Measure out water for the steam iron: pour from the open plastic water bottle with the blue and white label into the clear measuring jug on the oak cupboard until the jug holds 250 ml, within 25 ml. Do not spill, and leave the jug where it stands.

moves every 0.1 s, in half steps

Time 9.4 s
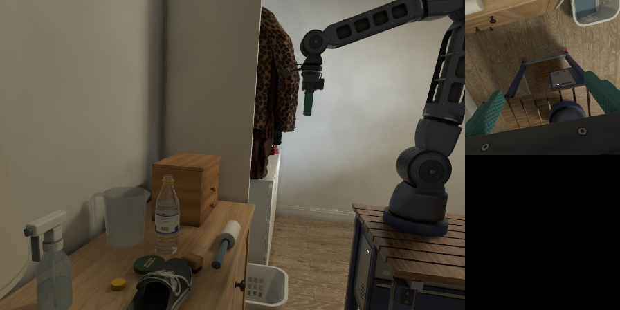C509 R567507522500600500518500598110e686411511

hold
R489506498500500502500
R475514494501498506500
R447528488500496514500
R420544482499492522500
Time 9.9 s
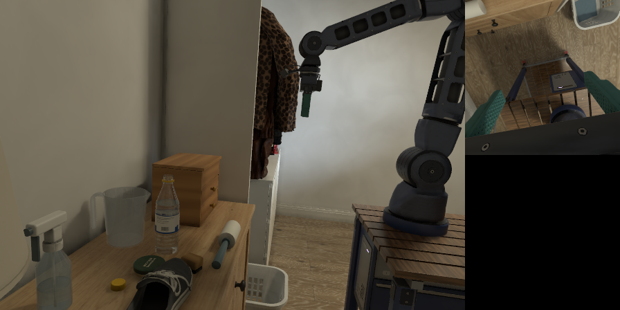C509 R564509521497600500518500598110e684411511

R397558476501490530500
R386568468500490536500
R382574460500488540500
R383578454499488545500
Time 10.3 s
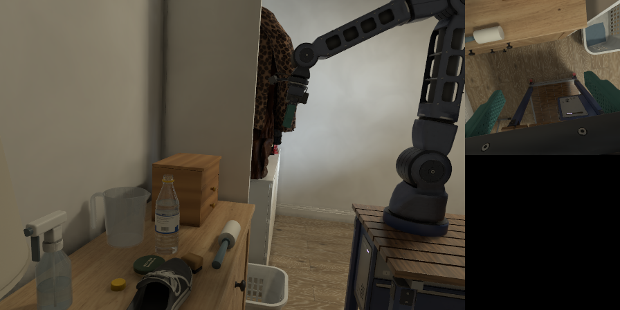C509 R547519517480598500512503599110e673410513

R390578447499486547500
R397578439497486547500
R404574432497484547500
R410572427497484547500
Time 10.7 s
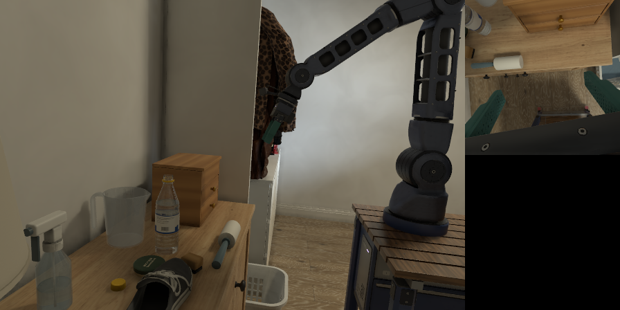C509 R530532508457590497503505600110e660410514

R415568422498484549500
R418566418498484549500
R419562412498484549500
R420560405497482547500
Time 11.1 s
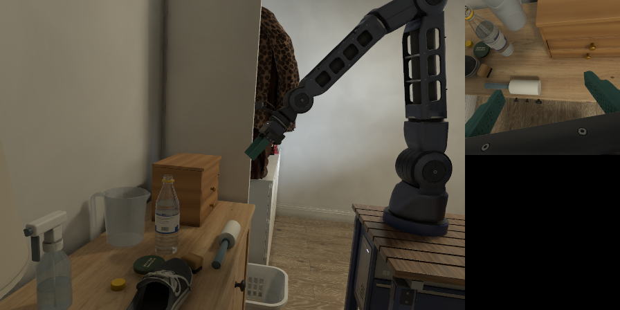C509 R516542495435576491493506600110e644412513

R417556400497484547500
R413554400499484547500e360542476
R411550399499486545500
R407546399499488543500
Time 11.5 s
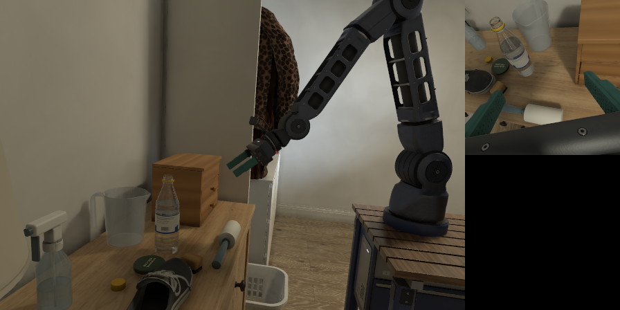C509 R502551480420558484483503598110e623418509

R405538402496490539500
R408534407495490535500
R419526422495492531500
R436520439498494523500
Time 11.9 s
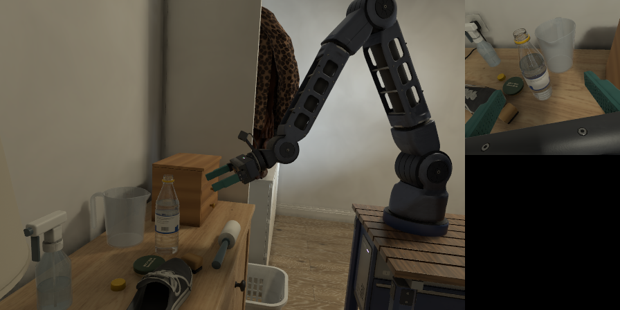C509 R488557465411541479477501597110e602428503

R457514460498496514500
hold
R491502491499498504500
R497500496
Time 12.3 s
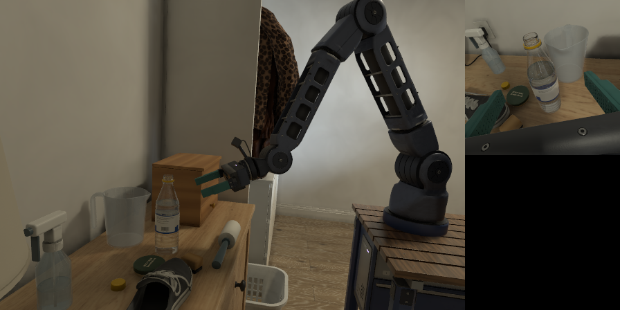C509 R482559460409535477475500597110e596432501

hold
hold
R489510496
R474524490500500500495
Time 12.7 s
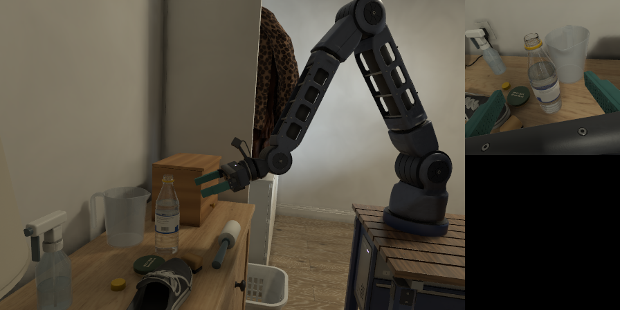C509 R482559460409534476475500597110e595432501

R450542482
R433554474
R418556470
R414552471
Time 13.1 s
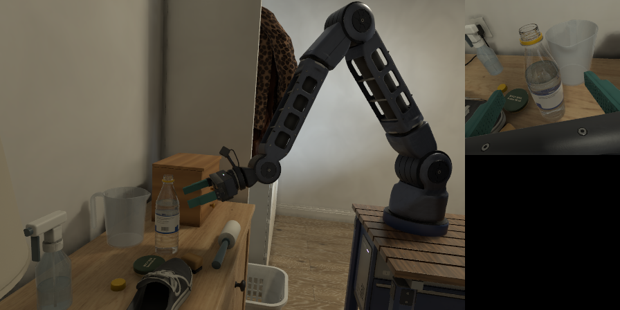C509 R474565457409534476475500597110e585440498

R421542476
R432532482
R449522488
R462514490500500500495
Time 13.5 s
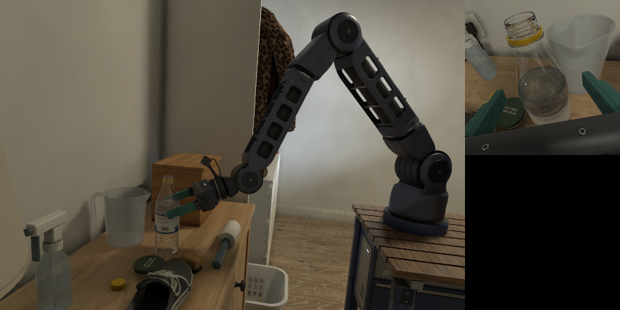C509 R461573453409534476475500597105e577448496

R477508494
R487502496500500500495
hold
R498500500500500500495
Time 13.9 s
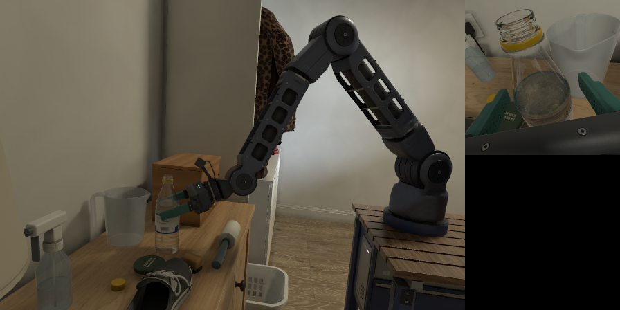C509 R458574452409534476475500597095e575450495

hold
R500500500500500500495
hold
R502500500500500500495
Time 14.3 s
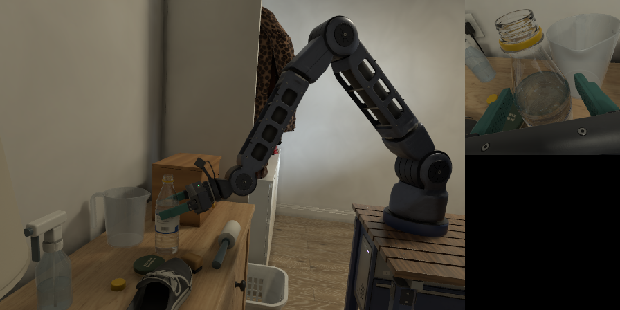C509 R458574452409534476475500597085e575450495

hold
R500500500500500500495
hold
R500500500500500500495
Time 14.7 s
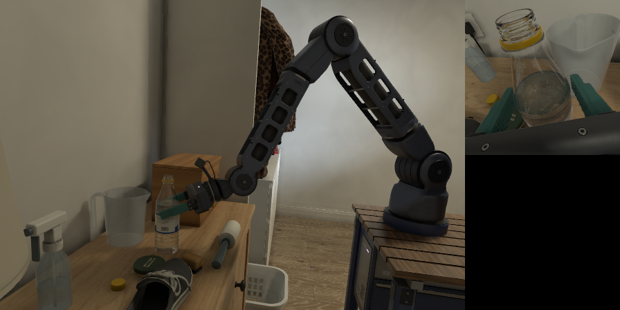C509 R458574452409534476475500597075e575450495

hold
R500500500500500500495
hold
R500500500500500500495
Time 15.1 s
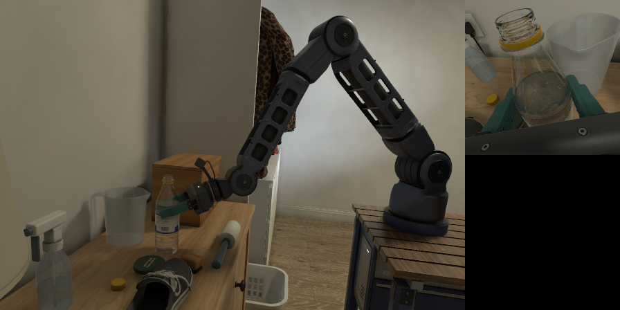C509 R458574452409534476475500597065e575450495

hold
R500500500500500500495
hold
R500500500500500500495
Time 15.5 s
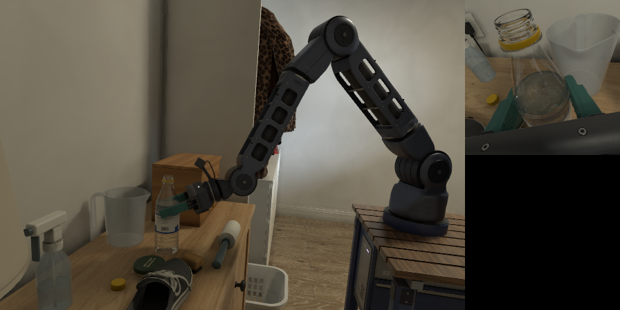C509 R458574452409534476475500597060e575450496

R500500500500500500505
R500500500500500500505
R500500500500500500505
hold
R500500500500500500505
hold
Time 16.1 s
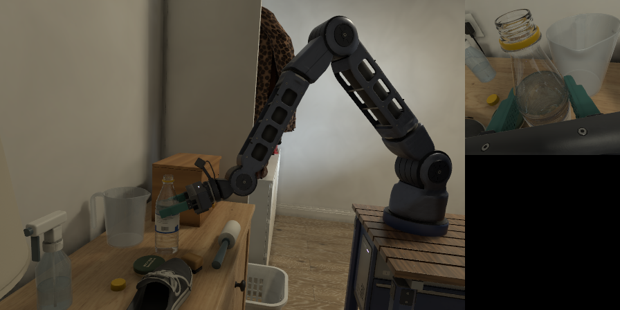C509 R458574452409534476475500597058e575450496

R500492500
R502478500502502500505
R502452498
R503424493
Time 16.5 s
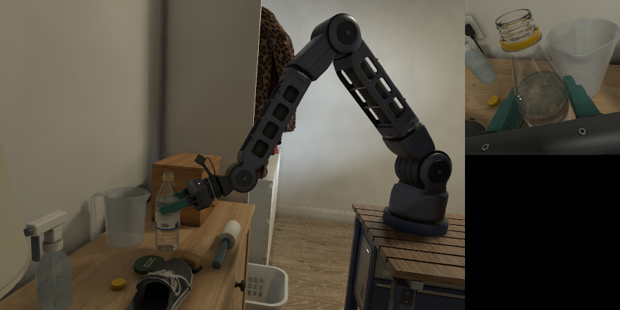C509 R458570452409535477476500597058e576448495

R497410482494500499500
R487414468483502497500
R474432453471504495500
R464458449460506492500
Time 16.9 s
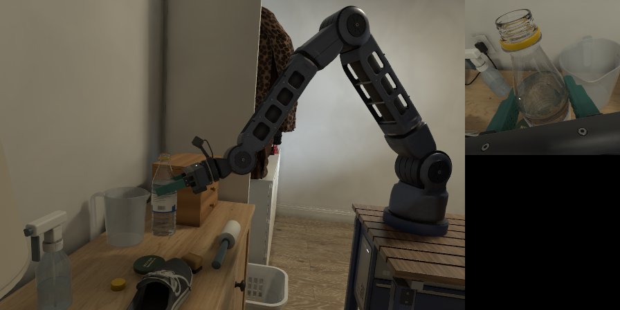C509 R456558447409534475477510597058e583442497

R457480446456506491500
R449494449452506491500
R447504448452506489500
R444510450452504489500
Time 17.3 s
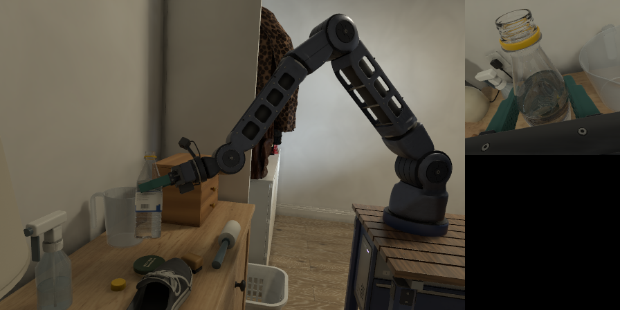C509 R448557438410532470482536592058e576447501

R444514452452504489500
R443514460450504492500
R444514466450504492500
R447514474450504492500
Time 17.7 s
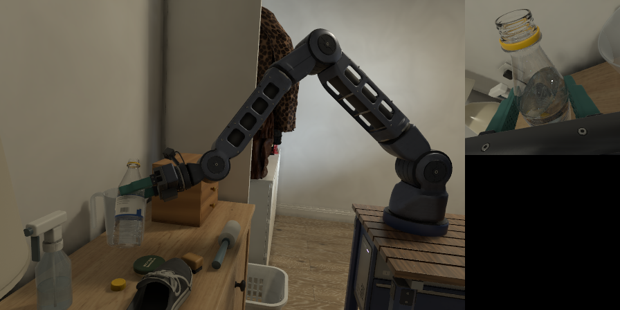C509 R438559431411528464486560579058e566457507

R452514481452502493500
R460512490456502493500
R469510499463500494500
R478504503469500495500
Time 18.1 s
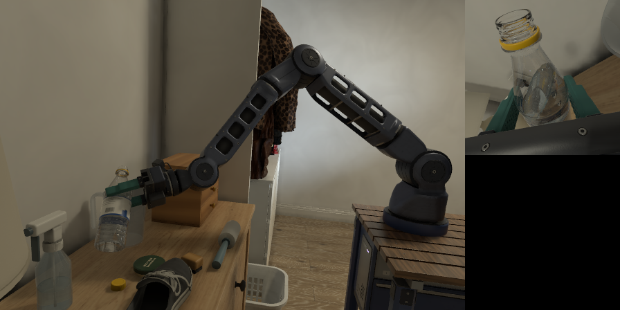C509 R432562430412522459490577563058e558468516

R487502506477500498500
hold
hold
hold
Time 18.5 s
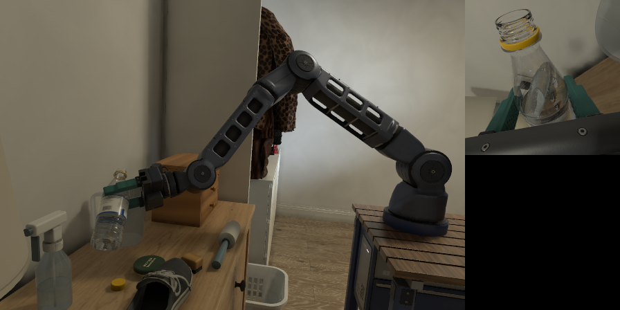C509 R431562430412520457491581557058e555472521

hold
hold
R500494502494500499500
R501490504488498498500
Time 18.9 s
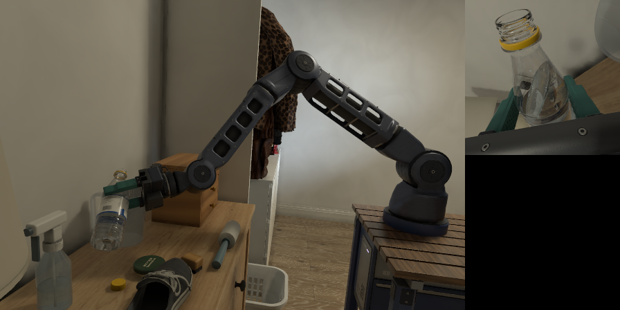C509 R431562430412519457491582556058e555472521

R499486508481498497500
R500484510477498496500
R500482512475500496500
R500482512475500496500
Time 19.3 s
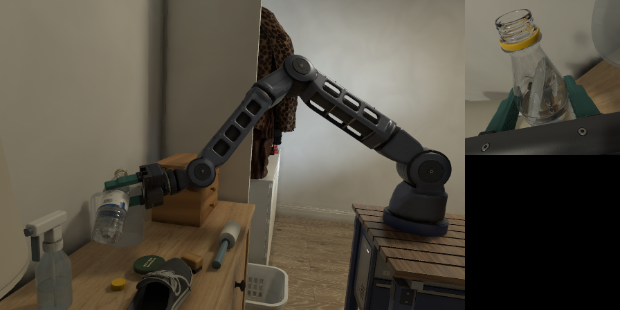C509 R431559432412516455492588546058e554474527

R500488510475500496500
R499494508475500496500
R501496504475500496500
R500498502477500498500
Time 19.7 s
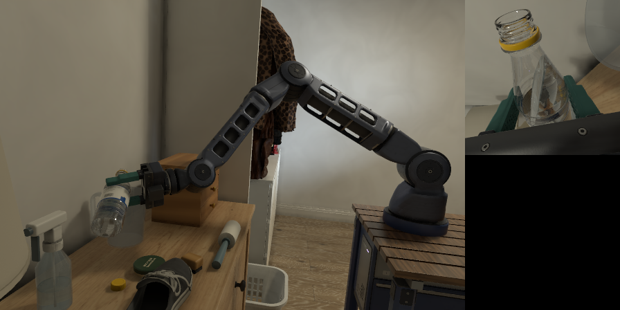C509 R431558433413512453495594534058e553478534

R502498500477500498500
R500498500479500497500
R502496498481500497500
R500496500483500497500
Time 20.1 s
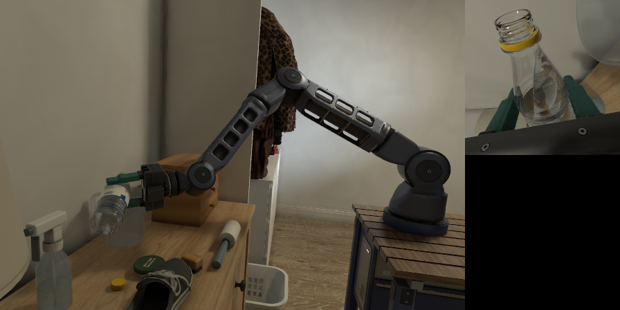C509 R431559433413508452496597524058e551483539

R500494498484500499500
R500494498484500499500
R502494498486500498500
R502494500486500498500
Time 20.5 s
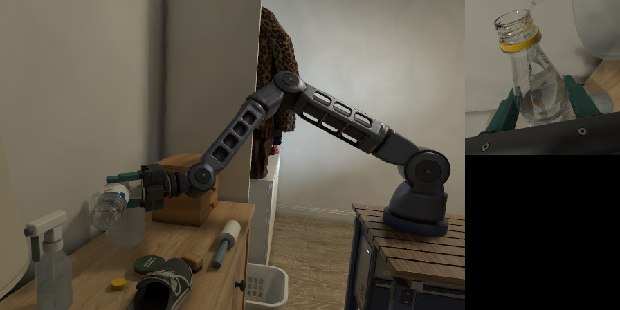C509 R431558433413506451497599516058e550486541

R500494500488500498500
R500494500488500498500
R500492500489500498500
R500494500490500500500
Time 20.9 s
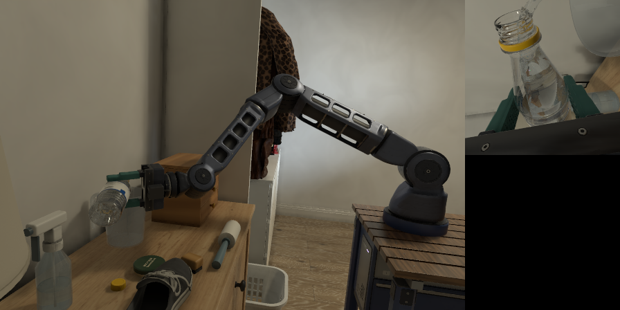C509 R431557433413504451499599510058e549488544

R500494500492500499500
hold
R500494500494500499500
hold
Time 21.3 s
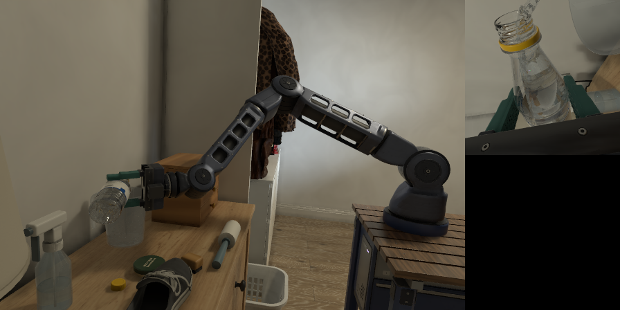C509 R430557433413502451499600507058e549490545

R500496500494500499500
hold
R500496500496500499500
R500496502496500501500
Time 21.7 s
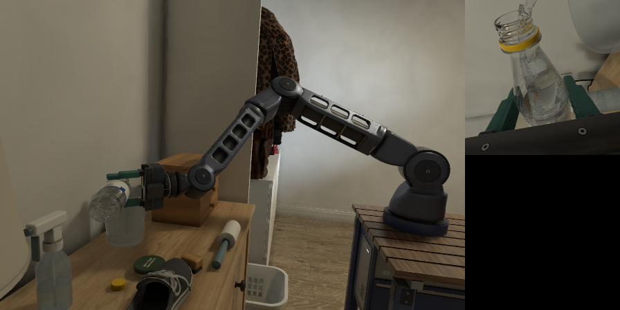C509 R430556433413502451499600505058e549491545

R500496502496500499500
hold
R502496500496500499500
hold
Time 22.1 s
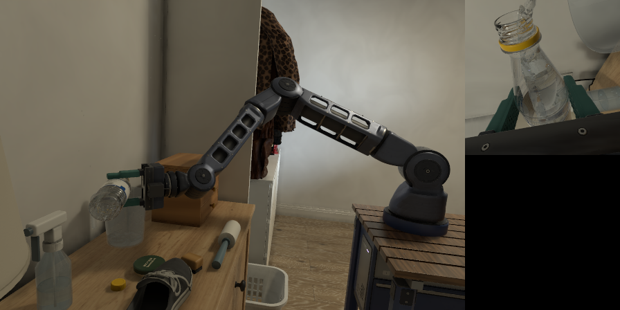C509 R431556433413501451500600503058e549491546

R500496500494500501500
R500496500
hold
R500496500496500499500
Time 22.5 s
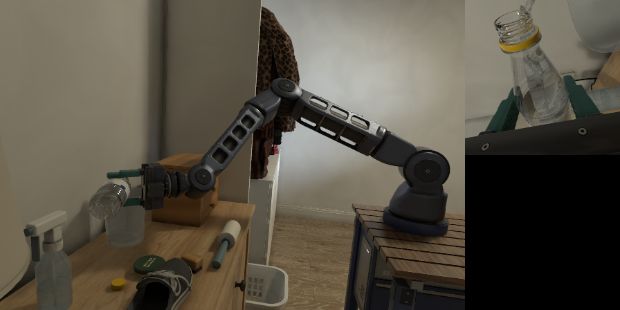C509 R431556433413500451500600501058e549492547

R500496500496500499500
R500496500496500499500
R500496500496500499500
R500494500496500499500
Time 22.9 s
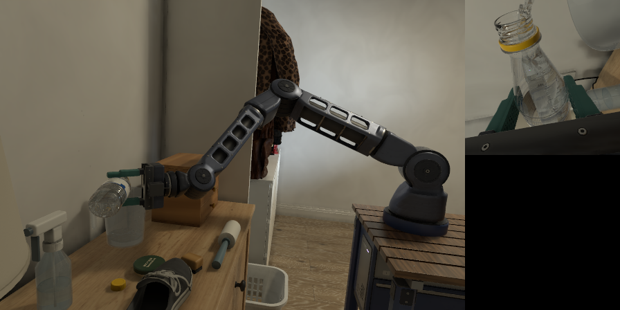C509 R430555433413500451501600499058e548492547

R500494500494500499500
hold
R500496500494500501500
hold
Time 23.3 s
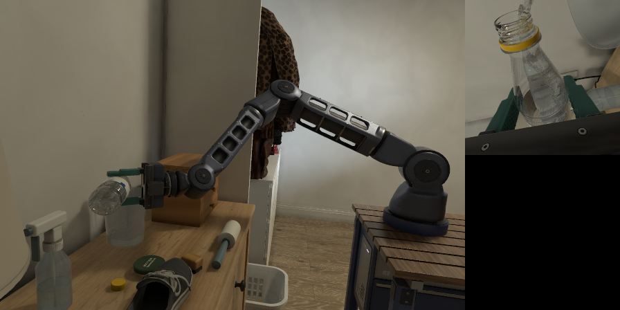C509 R430555433413499451501600496058e548493548

R500496500496500501500
R500494500496500499500
R500494500496500499500
R500496500494500499500
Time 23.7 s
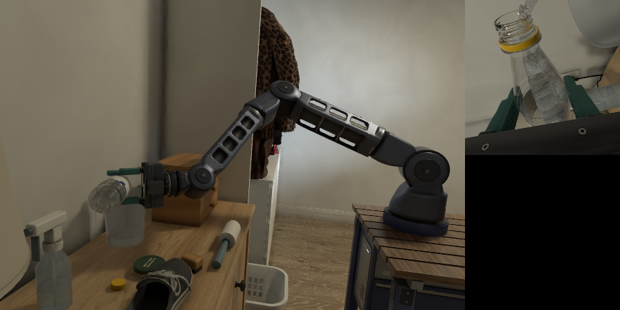C509 R430554433413498451501600494058e548494549

R500496500
hold
hold
hold
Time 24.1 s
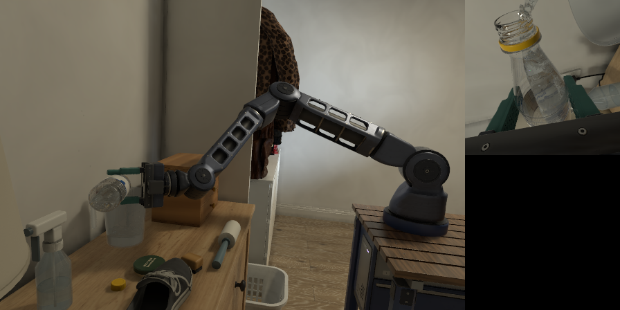C509 R430554433413497451501600493058e548495549

hold
hold
hold
hold
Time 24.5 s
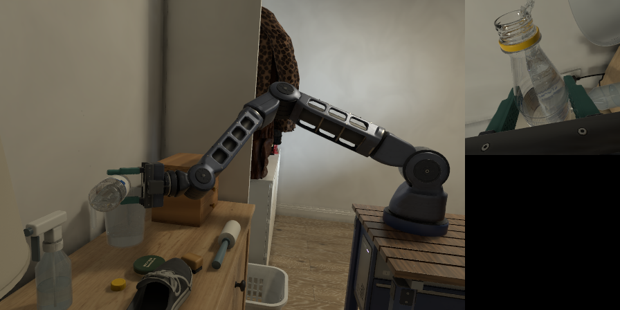C509 R430554433413497451501600493058e548495549

R500502500504500501500
R502508500512500502500
R502514498523500504500
R501518496533500505500
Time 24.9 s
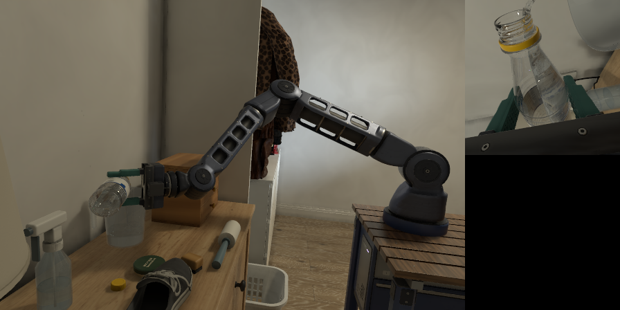C509 R430556433413500451500600501058e548493548

R502518498539500506500
R500516500544500507500
R500510502544500507500
R500506502544500507500
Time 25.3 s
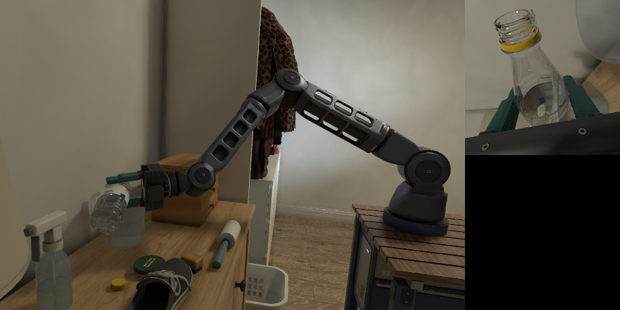C509 R430558433413508452496597524058e550484540

R500504498544500507500
R501504494542500508500
R501504494529500505500
hold
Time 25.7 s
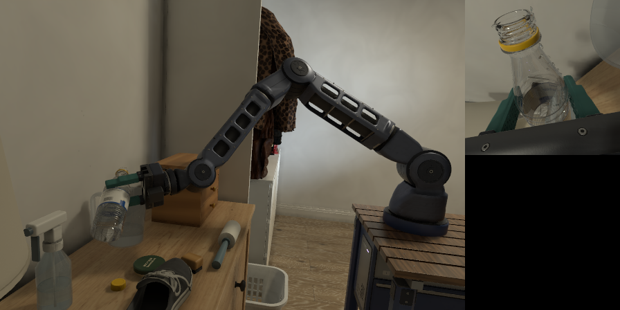C509 R431559432412515454492589544058e554476530

hold
R500498500502500500500
hold
hold
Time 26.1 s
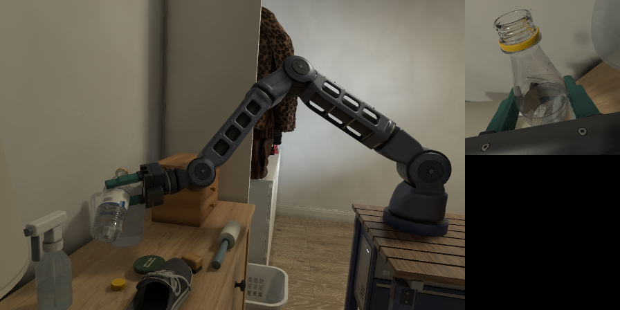C509 R431559432412516454492588546058e554475529

hold
hold
hold
hold
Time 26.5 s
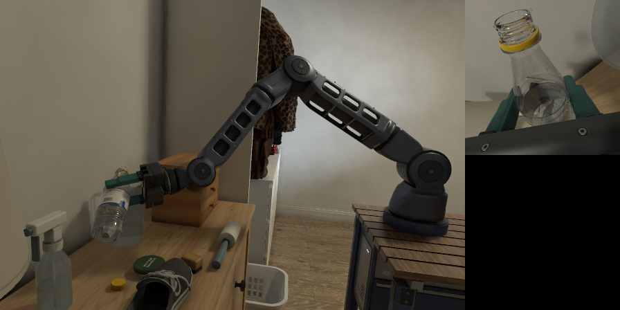C509 R431559432412516454492588546058e554474529

hold
hold
hold
hold
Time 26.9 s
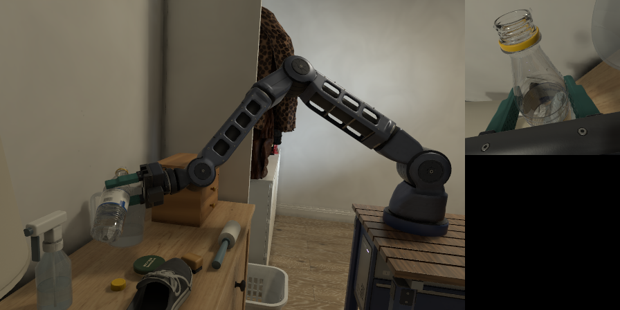C509 R431559432412516454492588546058e554474529

hold
hold
hold
hold
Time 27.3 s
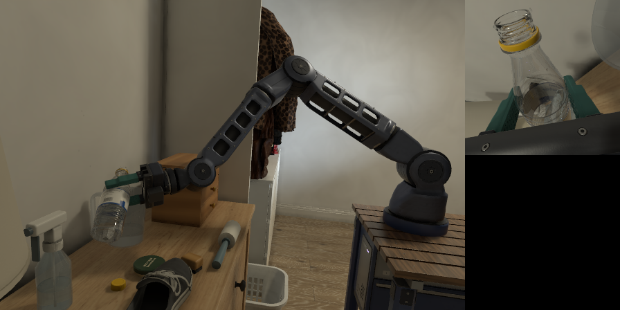C509 R431559432412516454492588546058e554475529

hold
hold
hold
hold
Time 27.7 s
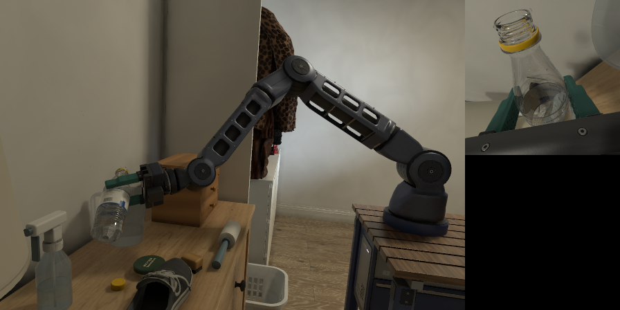C509 R431559432412516454492588546058e554475529

hold
hold
hold
hold
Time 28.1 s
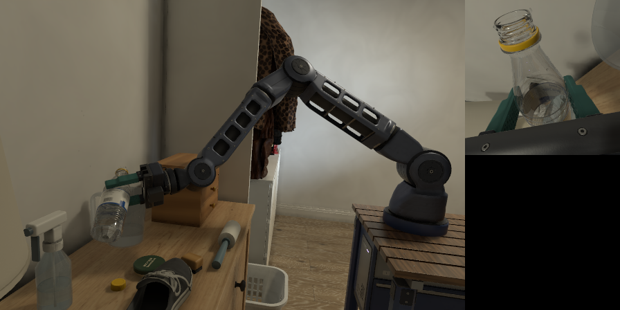C509 R431559432412516454492588546058e554475529

hold
hold
hold
hold
